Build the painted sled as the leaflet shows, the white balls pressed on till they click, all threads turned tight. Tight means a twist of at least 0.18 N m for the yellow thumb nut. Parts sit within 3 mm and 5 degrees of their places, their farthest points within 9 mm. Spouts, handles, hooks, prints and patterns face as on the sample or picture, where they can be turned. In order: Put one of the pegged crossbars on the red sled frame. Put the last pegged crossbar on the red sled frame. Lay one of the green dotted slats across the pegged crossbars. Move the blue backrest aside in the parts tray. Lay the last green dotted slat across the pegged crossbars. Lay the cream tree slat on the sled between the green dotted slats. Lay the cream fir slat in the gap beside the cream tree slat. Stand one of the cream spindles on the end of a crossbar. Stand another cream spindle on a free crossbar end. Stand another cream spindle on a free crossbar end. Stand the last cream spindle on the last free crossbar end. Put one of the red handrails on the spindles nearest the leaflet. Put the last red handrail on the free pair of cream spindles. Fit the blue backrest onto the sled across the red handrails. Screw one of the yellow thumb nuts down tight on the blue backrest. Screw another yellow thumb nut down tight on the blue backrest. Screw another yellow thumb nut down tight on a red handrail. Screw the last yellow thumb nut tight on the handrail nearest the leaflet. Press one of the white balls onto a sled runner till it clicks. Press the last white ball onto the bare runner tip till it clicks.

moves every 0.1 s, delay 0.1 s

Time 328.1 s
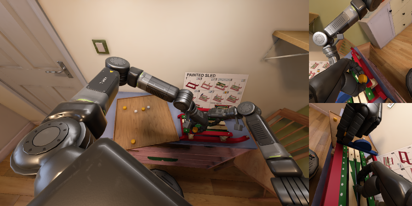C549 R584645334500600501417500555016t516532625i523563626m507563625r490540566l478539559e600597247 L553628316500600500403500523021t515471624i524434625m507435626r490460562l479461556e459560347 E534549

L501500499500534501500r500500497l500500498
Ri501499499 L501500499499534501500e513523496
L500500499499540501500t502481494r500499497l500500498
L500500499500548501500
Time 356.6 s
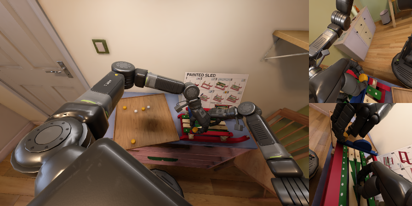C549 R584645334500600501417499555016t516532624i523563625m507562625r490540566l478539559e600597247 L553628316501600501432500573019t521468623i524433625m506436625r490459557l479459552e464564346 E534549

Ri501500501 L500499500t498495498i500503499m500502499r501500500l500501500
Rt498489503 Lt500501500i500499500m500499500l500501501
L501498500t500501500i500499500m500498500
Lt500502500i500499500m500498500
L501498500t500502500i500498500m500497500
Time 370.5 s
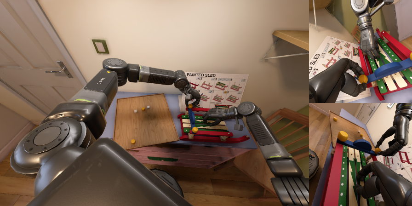C549 R584645334500600501417500555016t516532624i524562625m507563625r490540566l478539559e600597247 L555627357500600500400500495022t516472624i523435626m506436626r489457556l478458551e456561347 E534549

L502499501500539500500e519526495
L501499500500544500500
L501500500499548501500
Ri500501501 L501500500499551501500
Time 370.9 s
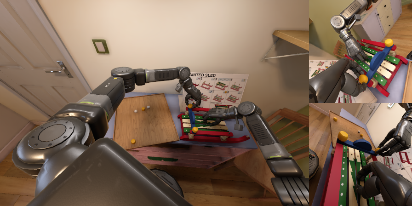C549 R584645334500600501417500555016t516532624i524563625m507563625r490540566l478539559e600597247 L555627357500600501414499551022t515472624i523435626m506436626r489457556l478458551e463570345 E534549

L501499500499545501500
Rt497489503 L500499499499526500500
hold
L500499500
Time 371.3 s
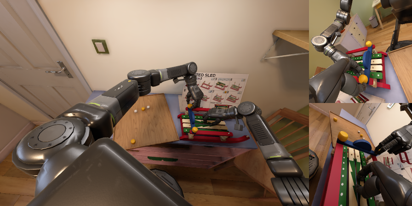C549 R583644334500600501416499555015t516532624i524563626m507563625r490540566l478539559e599597247 L555627357500600500449500586022t515472624i523435626m506436626r489457556l478458551e481570341 E534549

Rt497488502 L500499500500501501500
R502518495i499500500
hold
hold
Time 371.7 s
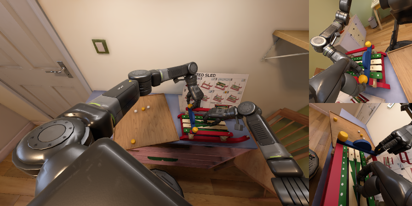C549 R583644334500600501417500555016t516532625i523563626m507563625r490540566l478539559e600597247 L555627357500600500450500586022t514472624i523435626m506436626r489457556l478458551e482570340 E534549

Rt497488502 L500500500500498500500t501493498i500507498m500503499
L500501499500495500500t500498500i500502500m500501500
L500501499500489500500t500501500i500499500m500499500
Rt497487501i501499499 L500501500500481501500t500501500i499498500m500498500e476500507
L500501500500467501500t501501500i499497500m500497500
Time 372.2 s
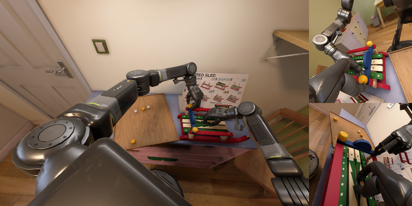C549 R584644334500600501417500555016t516532625i523563626m507563625r490540566l478539559e600597247 L555627356500600500443500582024t514474625i524435626m506435626r489457556l478458551e479571341 E534549

L500500500500455500500t501502500i500497500m500497500e452495511
Rt497487502 L500500500500453499500t501504500i500495500m500496500r500501502l500501501
L501499500500458499500t500503500i500497500r500500504l500501504
Rt497488503i500501501 L502500499500462499500r500501504l500501503e479484505
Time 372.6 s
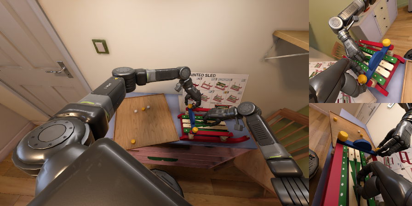C549 R584645334500600501417500555016t516531623i524562625m507562625r490540566l478539559e600597247 L555627357499600500408499540030t514476625i523431626m506431626r489457556l478459551e463569345 E534549

Rm499500501 L503499499500463500500r500502507l501501505
Rt497489503 L502499499499465500500l501501504e493480503
R503517495 L502500499499466500500l500500503
L501500500500466500500t501500500r500500502l500500502
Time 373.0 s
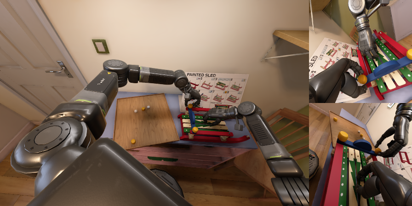C549 R584644334500600501417500555015t515532624i524562625m506562625r490540566l478539559e600597247 L555627356499600500401499488033t514477625i523429626m506429626r490460564l478460557e456562347 E534549

Rm501500500 L502500500500462500500i501500500
L502500501500458500500
L503500501500454500500e521507498
Rt498488502i500501500 L502500501500447500500r500500501
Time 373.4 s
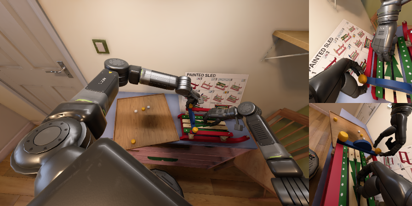C549 R584645334500600501417500555015t515532624i524562625m506562626r490540566l478539559e600597247 L555627356500600499420499439033t515477625i524429626m506429626r490460565l478460559e459562347 E534549

L502499501500442500500l501501501
L502500501500439501500e551510488
L502500500500444501500
L502500499500465501500
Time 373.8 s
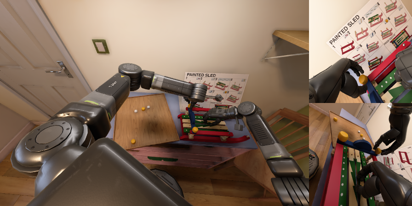C549 R584644334500600501417500555015t515532624i524562625m507562625r490540566l478539559e600597247 L555627357501600499488499401033t515477625i524429626m506429626r490460566l479461560e474566344 E534549

Rm499500499
hold
L500500501500500501500
Rt498487502
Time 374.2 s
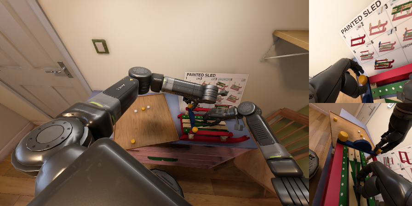C549 R584644334500600501417500555015t515532624i524563625m506562625r490540566l478539559e600597247 L555627356501600500518499402033t515477625i524429626m506429626r490460566l479461560e482568341 E534549

Rm500500501 Lt500499500i500502500m501502500
L501500500500501500500t500494500i500507500m501506500
L501500500500503500500
L501500500500508500500t500495500i500507500m500506500
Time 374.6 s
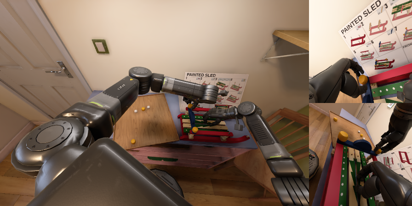C549 R584644334500600501417500555016t515532624i524563625m506562625r490540566l478539559e600597247 L555627356501600500518500402030t515476625i524431626m506431626r490460566l479461560e482568341 E534549

L501500500500514500500t500500499i500503499m500507499
Rm501500500 L501501501500528500500t500495498i499505498m500504498r500500499e478493508
L501501500499546500500t501487497i498508498m499506497r500500497l500499498
L501500499499557500500t501479494i498510497m499508496l501500497e455489511
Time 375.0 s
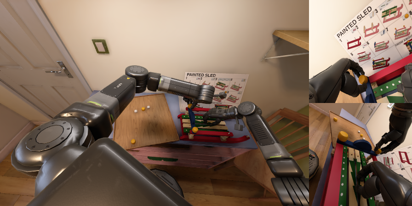C549 R584645334500600501417500555016t516532624i524562625m506562625r490540566l478539559e600597247 L555627357500600500496500400023t516474624i524436626m507436626r490460566l479461560e477567343 E534549

L500500499500561500500t501480495r500500497
Ri500500501m500501500 L501500500500555500500t501480494i498511496m500509496r500500497l501499497e466485506
L501500500500546500500t501481494r500500497l501500497
L501500500499540500500i498512496r500500497e488487502
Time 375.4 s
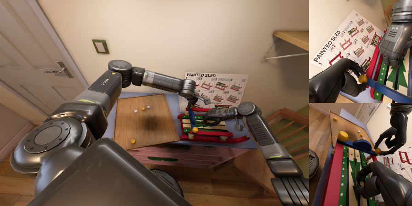C549 R584644334500600501417500555016t516531624i524562625m507562625r490540566l478539559e600597247 L555627356499600500425499434020t515471624i524436626m506436625r490460563l479461557e460562346 E534549

L501500500499537500500r500500497l500500498
L501500500499535500500
Ri500502500 L501500500500533500500m500510496r500499497l500499498
L501500500500533500500
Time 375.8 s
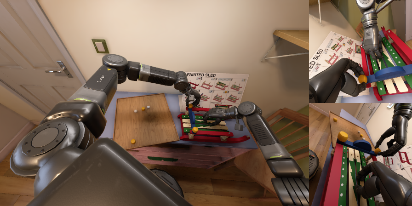C549 R583644334500600501416499555016t516531624i524561626m507563625r490540566l478539559e600597247 L555627356499600500401499483020t515471624i524436626m506436625r490460559l479460554e457558347 E534549

Rt498489502 L501500500500537500500e510531495
L501499500500542500500r500499499l500499499e521540492
L501500500500546500500e532534489
L501500500500551500500
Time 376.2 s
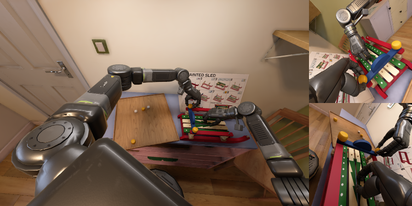C549 R584645334500600501416500555016t515531624i523562625m507563625r490540566l478539559e600597247 L555627356499600500406499534020t515471624i524436625m506436625r490459557l479460552e461569345 E534549

Ri501502500 L501500500500553500500r500499499l500499499
L501499499500537500500
hold
Rt497489502m500499500
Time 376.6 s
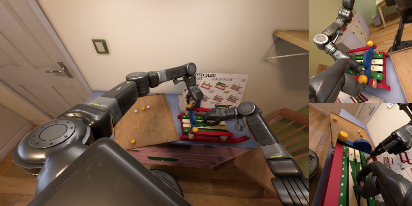C549 R583645334500600501417500555016t516532624i524563625m507563625r490540566l478539559e600597247 L555627356500600500447500585020t515471624i524436625m506436625r490458556l478458551e481572340 E534549

hold
Rm499499500
Lt501489497i499506498m500505498
L500500500500498501500t500499500i500501500m500501500
Ri500500501 L500500500500493501500t500501500i500499500m500499500
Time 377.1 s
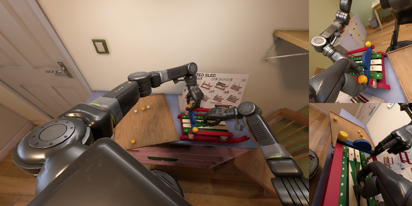C549 R584645334500600501417500555016t516532624i524563625m506562625r490540566l478539559e600597247 L555627356500600500449500586021t515472624i524437625m506437625r490458556l478458551e482572340 E534549

Rm500501500 L500500500501486500500t500501500i500498500m500498500
Rt496489502 L500500501501475500500t501501500i500497500m500498500
Ri500501500 L500500501500461500500t501502500i500497500m500497500e456502510
L500500501500453500500t501504500i500495500m500495500r500501502l500501501
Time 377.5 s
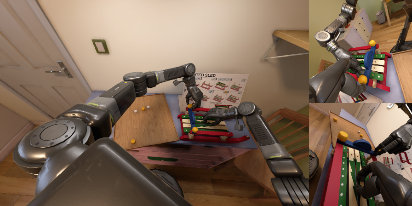C549 R583645334500600501417499555016t516531624i524562626m506562625r490540566l478539559e600597247 L555627356499600500433499574025t514474624i524434625m506434626r490458556l478458551e474574342 E534549

Ri500501500 L500500500500453500500t500503500r500502506l501502505
L501500499500457499500t500501500l500502504
L502500499500460499500l501502504
L502500500499460500500r500500502l500501504
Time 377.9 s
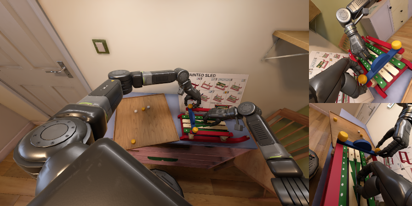C549 R584645334500600501417500555016t515532624i524562625m506563625r490540566l478539559e600597247 L555627356499600500402499519033t515477624i524430625m506429626r490460561l479460554e458572345 E534549

L502499500499460500500r500500502
L502499500500459500500r500500502
L502500500500457500500r500500502l500500502
L502500501500454500500r500500502
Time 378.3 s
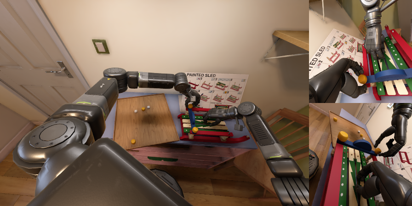C549 R584645334500600501417500555016t515532624i524562625m506563625r490540566l478539559e600597247 L555627356499600499407499463033t515477624i524429625m506429626r490460564l478461558e455571345 E534549

L502500501500449500500
L502500501500443500500
Rt498490503 L502500501500440501500
L502500501500439501500e554510485
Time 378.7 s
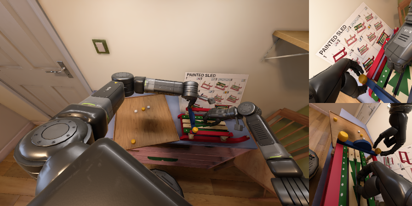C549 R584645334500600501417500555016t515532624i524562625m506563625r490540566l478539559e600597247 L555627356501600499454499411033t515477624i524429625m506429626r490460566l478461560e464576343 E534549

L502501500500452501500
L501500499501474502500
L500501500500492502500
Rt497487502
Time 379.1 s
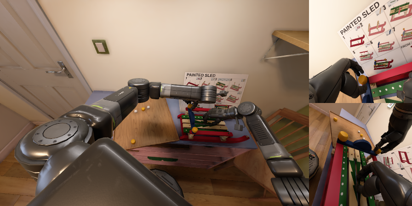C549 R584645334500600501417500555014t516534625i524563626m506563625r490540566l478539559e600597247 L555627356501600500518500402033t515477624i524429625m506429626r490460566l478461560e480579339 E534549

Ri500499500
Lt500497500i500503500m500504500
Rt498487501 L501500500500502500500t500495500i500505500m500506500
L501500500500504500500t500495500i500505500
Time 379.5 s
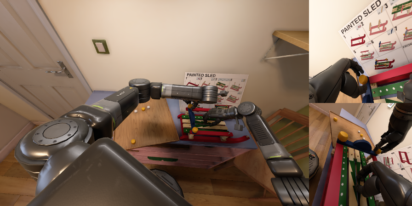C549 R584645334500600501417500555015t515533625i524562626m506563625r490540566l478539559e600597247 L555627356501600500518500402032t515476624i524430625m506430626r490460566l478461560e481579338 E534549

L501500501500510500500t500495500i500505500m500506500
Rt498487502i500501500 L501500501500519500500t500501500i500501500m500506500
L501500501499536500500t500496499i500503499m500502499
L501501500499551500500t501487496i499506498m500504497r500500498l501499498e456489514
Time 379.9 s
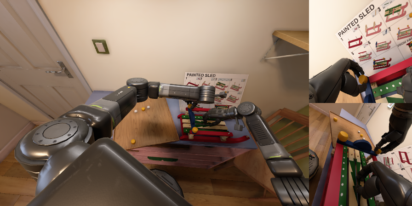C549 R583645334500600501416499555016t515532624i524561625m506563625r490540566l478539559e600597247 L555627357501600500504500400023t515473625i524434626m506436626r490460566l478461560e477579340 E534549

L501501499500559500500t501481494i499508497m500506496r500500497
L501500499500559500500t501480494i499509498m500508497l501499497
Ri500502500 L501500500500554500500i498510497r500500497e469482507
L501500500499547499500m500509496r500500497l500500498
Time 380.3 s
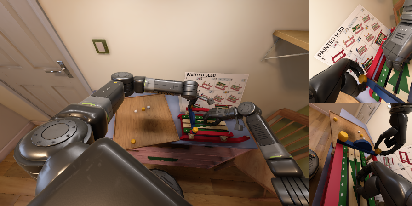C549 R584645334500600501417500555016t515531624i524561625m506563625r490540566l478539559e600597247 L555627356499600500432499426021t516470624i524435625m506436625r490460563l479460557e460574344 E534549

L502500500499542499500l500500498
Ri500501501 L502500500499540500500r500500497l500500498
Rt498488502m501500500 L501500500500539500500
L501500500500539500500i499510497r500499497l500499498
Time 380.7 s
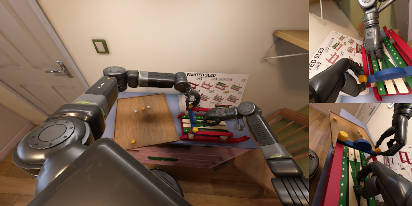C549 R584645334500600501417500555016t515531624i524563625m506563625r490540566l478539559e600597247 L555627356499600499402499481020t515470624i524435625m506436625r491460560l479460555e455569345 E534549

L501500500500540500500
Rt498489502 L502499500500542500500
L501499499500545500500m500509497r499499499l500499498e536515492
L501500499500550500500
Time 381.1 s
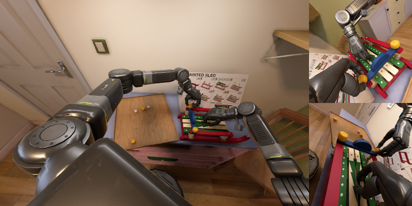C549 R584644334500600501416499555016t515531624i523562625m507563625r490540566l478539559e600597247 L555627357499600500407500537020t515470624i524435625m506436625r491459557l479459553e462572344 E534549

Rt498490502 L501500499500552500500
Ri501502500 L501499499500535500500r500499499
hold
Rt497490503
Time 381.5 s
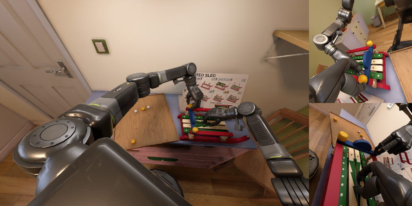C549 R583645334500600501416499555016t516531624i524562625m507563625r490540566l478539559e600597247 L555627356500600499447501585020t515471624i524435625m506436625r490458557l478458551e481573340 E534549

Rt497490503i500501501
L500499499501500501500
Ri500499500
hold
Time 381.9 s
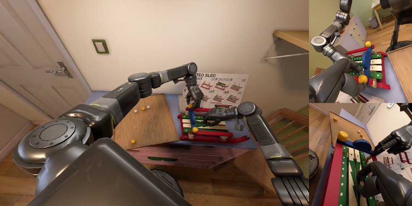C549 R584644334500600501417500555016t516532625i524563626m507563625r490540566l478539559e600597247 L555627356500600500449500586020t515471624i524435625m506436625r490458556l478458551e482573340 E534549

L501500500500500500500
hold
Rt497488502
hold
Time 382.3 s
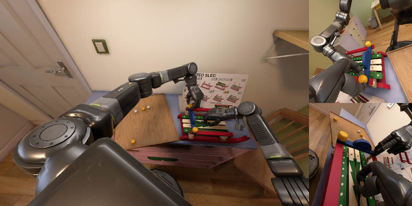C549 R584644334500600501417500555015t516533625i524563626m507563625r490540566l478539559e600597247 L555627356500600499450501586020t515471624i524435625m506436625r490458556l478458551e483573340 E534549

L501500500500500500500
hold
Rt497487501
hold
Lt501487496i499506498m500506498
Rt497488502 L500500499500498501500t500496499i500502499m500502499
Ri499501500 L500500499501495501500t500501500i500499500m500499500
L500500500501488501500t500501500i500498500
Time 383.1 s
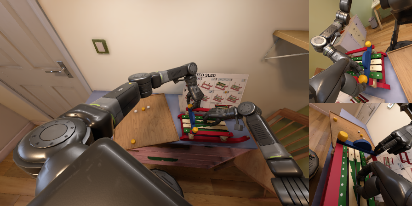C549 R584645334500600501417500555016t516531624i524562625m507563625r490540566l478539559e600597247 L555627356500600500449500586021t515472624i524435625m506436625r490458556l478458551e482573340 E534549

L500500500500479500500t501501500i500498500m500498500
L500500501500464500500t501502500i500497500m500497500
L500500501500452500500t501503500i500497500m500496500e450505509
Rt497489502m499500500 L500500500500451499500t501503500m500496500
